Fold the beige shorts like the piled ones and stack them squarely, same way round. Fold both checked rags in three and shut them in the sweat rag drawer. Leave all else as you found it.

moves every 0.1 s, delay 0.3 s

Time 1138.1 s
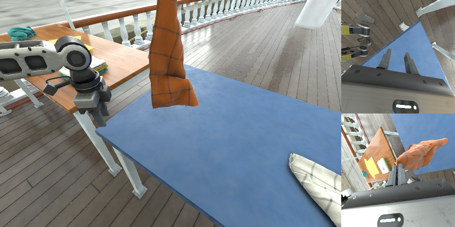C545 R497505351482579558550559436003e564502298 L445590331500600500491500600036e389527286 E502545

R495501500498507506500
hold
hold
hold
hold
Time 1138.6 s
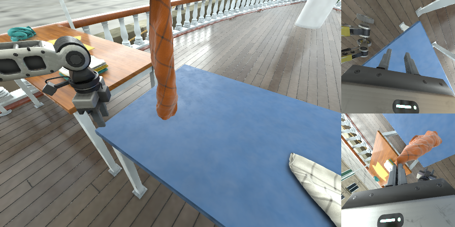C545 R494506351480579558527561426003e562503299 L444590331500600500492500600036e389527285 E502545

hold
hold
hold
hold
hold
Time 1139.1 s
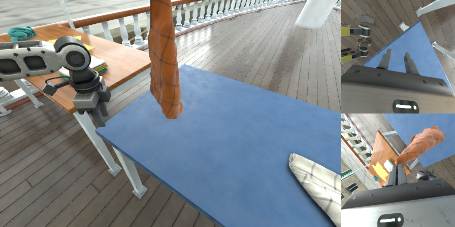C545 R494506351480579558527561426003e561503299 L444590331500600500492500600036e389527285 E502545

hold
hold
hold
hold
hold
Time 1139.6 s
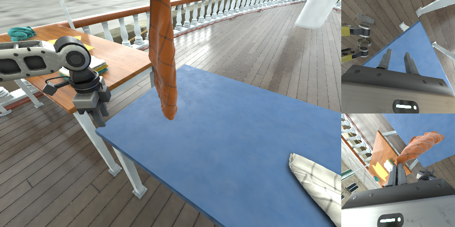C545 R494506351480579558527561426003e561503299 L444590331500600500492500600036e389527285 E502545

hold
hold
hold
hold
hold
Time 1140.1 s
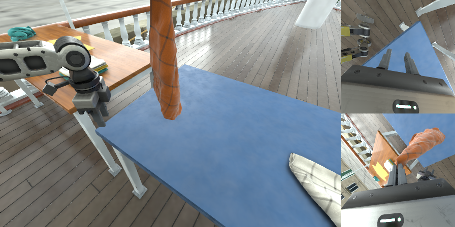C545 R494506351480579558527561426003e561503299 L444590331500600500492500600036e389527285 E502545

hold
hold
hold
hold
hold
